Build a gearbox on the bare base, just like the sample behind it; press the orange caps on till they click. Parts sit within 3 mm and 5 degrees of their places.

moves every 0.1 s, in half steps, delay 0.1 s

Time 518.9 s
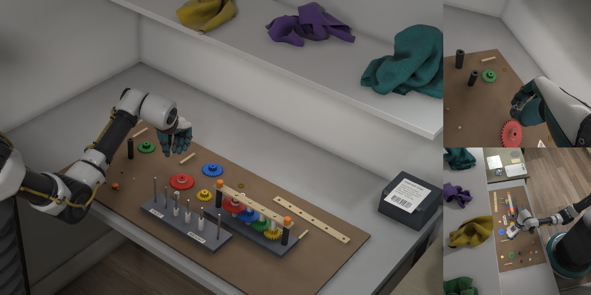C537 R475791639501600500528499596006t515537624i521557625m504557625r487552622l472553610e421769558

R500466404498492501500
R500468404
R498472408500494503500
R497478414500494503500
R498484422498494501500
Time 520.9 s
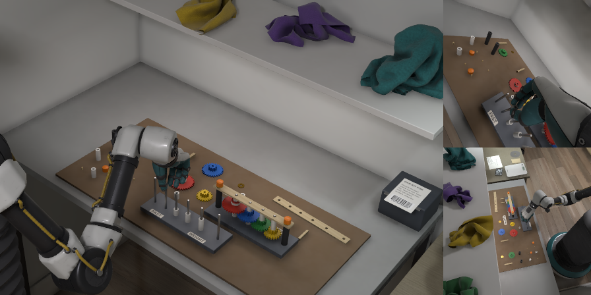C537 R475787601500600500520500598006t515537624i521557625m504557625r487552622l472553610e436776516

R497532500
R497550500
R497556500
R499550498
R499538498502500499500
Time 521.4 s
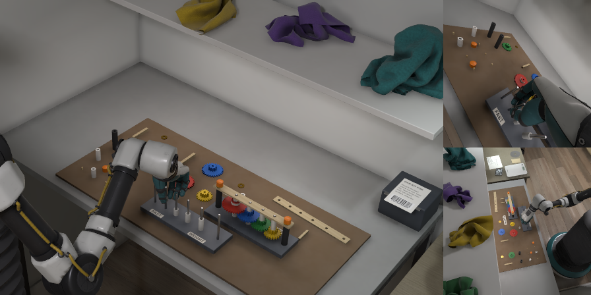C537 R475800601500600499520500598006t515537624i521557625m504557625r487552622l472553610e431778515

R497526500
R497512500
hold
hold
Rt501502499
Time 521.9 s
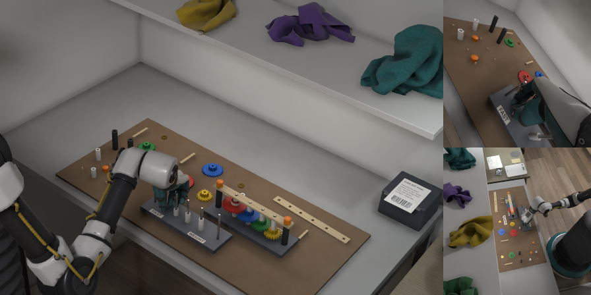C537 R475804601500600500520500598006t515537624i521557625m504557625r487552622l472553610e429779514

Rt500501500i500499500m500499500
Rt500499500i500501500m500501500r500501500l500501500
Rt500497500i500503500m500504500r500504500l500504500
Rt500495500i500505500m500506500r500506500l500506500
Rt500489500i500512500m500512500r500519500l500514500
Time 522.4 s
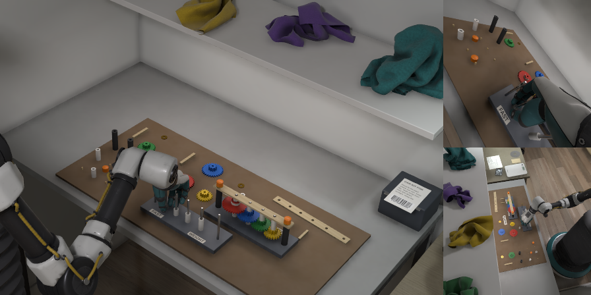C537 R475804601500600500520500598012t515533624i521560625m504561625r487555622l472557610e429779514

Rm500509500r500515500
hold
Rl500506500
hold
hold
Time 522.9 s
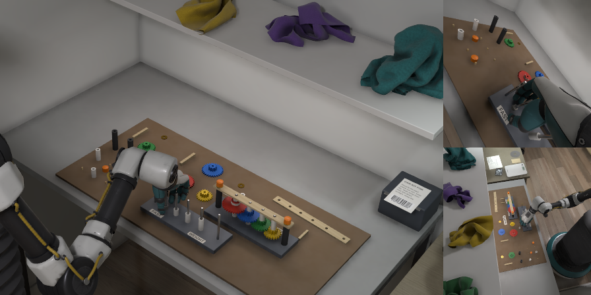C537 R475804601500600500520500598031t515524624i521570625m504570625r487570622l472571610e429779514

hold
R497492500
R497468500
R500442500
R501418502
R506412505500498500500
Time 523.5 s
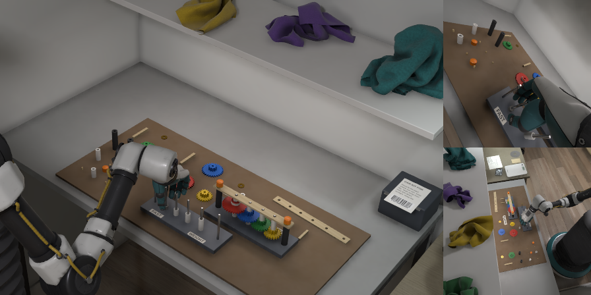C537 R475796601500600500520500598031t515524624i521570625m504570625r487570622l472572610e434777515

R535436524500490500500
R563472543498484501500
R573504551498482501500
R570526549500482500500
R558536539502484499500
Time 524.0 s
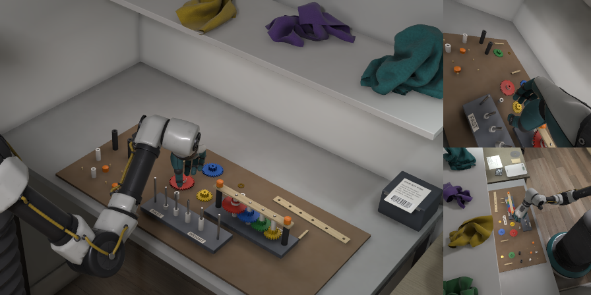C537 R488787610500600499508501600031t515524624i521570625m504570625r487570622l472572610e444768530

R547536530502488499500
R534534523502490499500
R523530518
R511516509502496499500
hold
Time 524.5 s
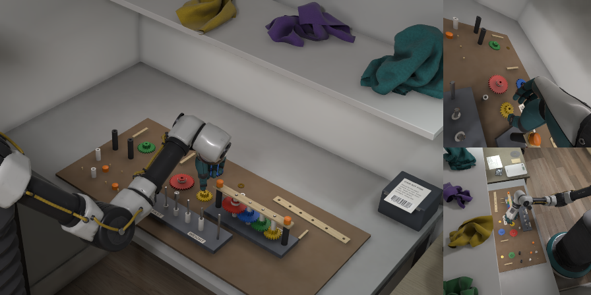C537 R499797617499600500499500600031t515524624i521570625m504570625r487570622l472572610e446764539

R499496498
hold
R497500500
R496512501
R494524502
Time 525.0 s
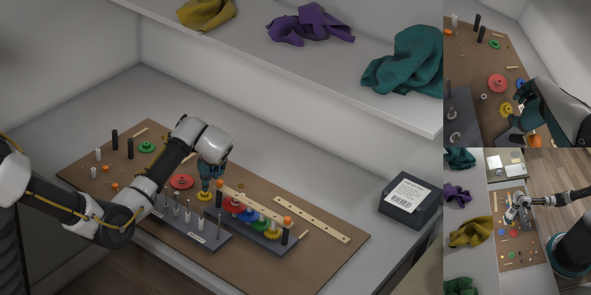C537 R499798617500600500498500600031t515524624i521570625m504570625r487570622l472572610e446764539

R494528502499502498500
R496528501
R497522500
R497514500
R497506500
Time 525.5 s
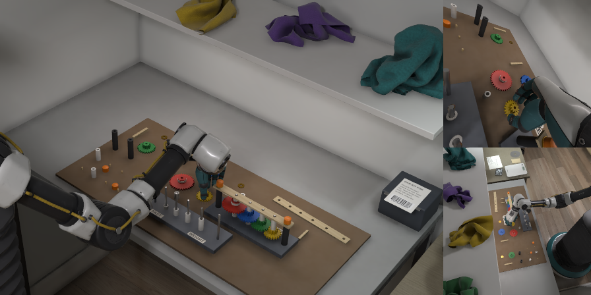C537 R499805617500600500499500600031t515524624i521570625m504570625r487570622l472572610e444765539

R497500500
hold
hold
Rt500505500i500495500m500495500r500495500l500495500
hold
Rt500505500i500495500m500495500r500494500l500494500
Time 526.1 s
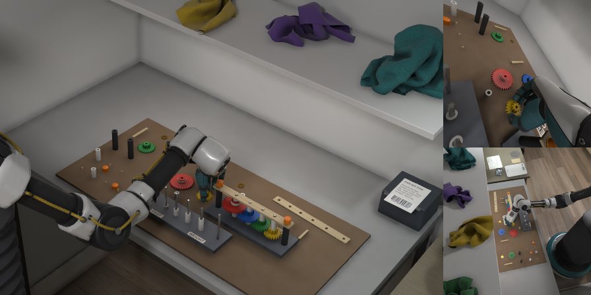C537 R499806617500600500499500600024t515527624i521566625m504566625r487566622l472568610e444766539

Rt500504500i500495500m500495500r500494500l500494500
Rt500504500i500495500m500495500r500494500l500494500
Rt500499500i500495500m500495500r500494500l500494499
Rt500502499i500499499m500499499
Rt501508498i500498499m500499499
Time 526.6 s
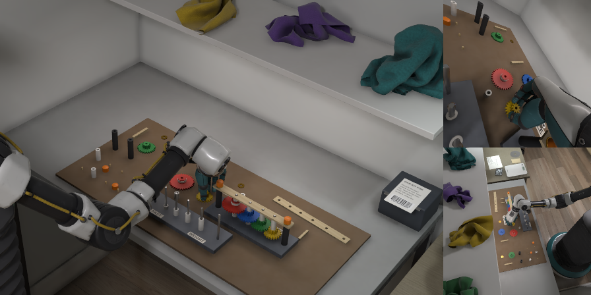C537 R499806618500600500499500600018t515528625i521561625m504561626r487558622l472559609e444766539

Rt501514496i499497499m500499499
Rt501514497i499495499m500497499
Rt500511497i499493498m500495498
Rm501493498r500499500l501499500
Ri500494498m501492497
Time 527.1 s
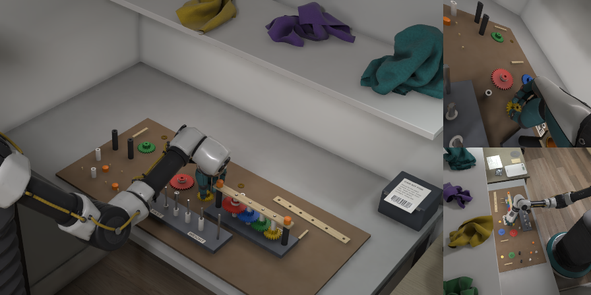C537 R499806617500600500499500600013t516534624i521560625m503563626r487557622l472559609e444766539

hold
hold
R496482498
R495468496
R486456491502504499500
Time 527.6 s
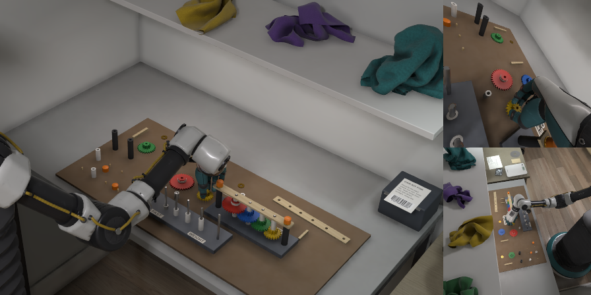C537 R499803617500600500499500600013t516533624i521559625m504563626r487556622l473558609e444765539

R474450484500506500500
R462440475500508500500t499510497i500497499
R453432470500510500500
R443434462500514500500
R438440458498514501500
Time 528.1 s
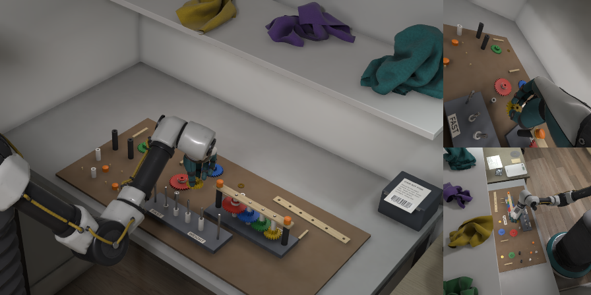C537 R489788611501600500508499600013t516533624i522559625m504563626r487556622l473558609e443770528

R439452460498514501500
R444466464500512503500
R453484470501510502500
R462498475500508500500
R478502486498506501500
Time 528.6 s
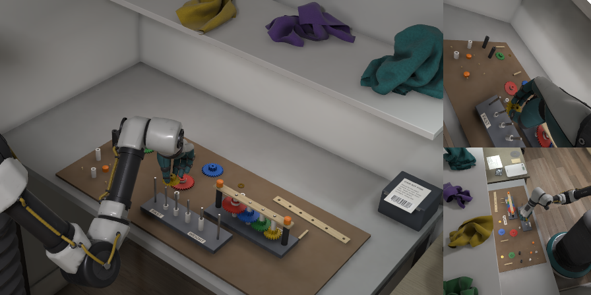C537 R476782602501600501519499598013t516533624i522559625m504563626r487556622l473558609e439774517

R489500495
hold
hold
R496506501
R494514502
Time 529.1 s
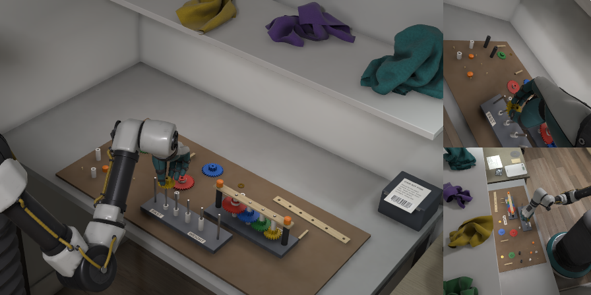C537 R474783601500600500520500598013t516533624i522559625m504563626r487556622l473558609e438774517

R494514502t498510497i499497499m501492497
R496510501
R497514500
R497520500t498508498i500498500
R497532500t499506498i500499500m500493497
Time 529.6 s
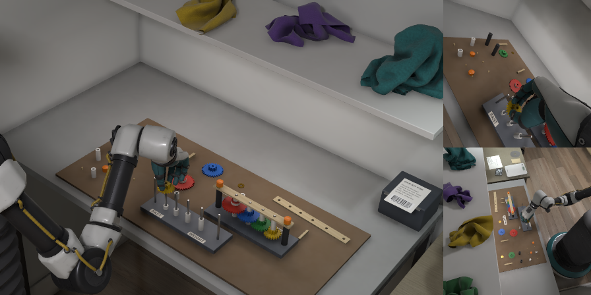C537 R474788601500600500520500598013t515533624i521559625m504563626r487556622l473558609e435776517

R497542500
R497542500
R499536498
R499528498
R496520498
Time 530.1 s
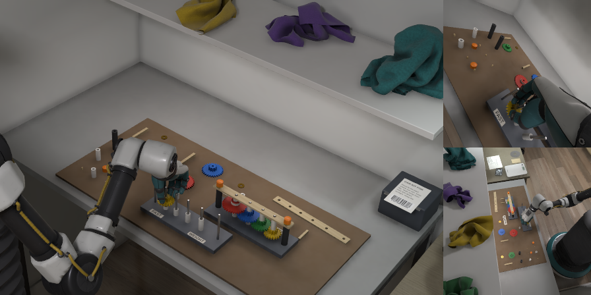C537 R474798601500600500520500598013t515533624i521559625m504563625r487556622l473558609e431778515

R496508498
R497500500
Rt499507498m501492497
Rt499506498m501493497
Rt499505499m501494498
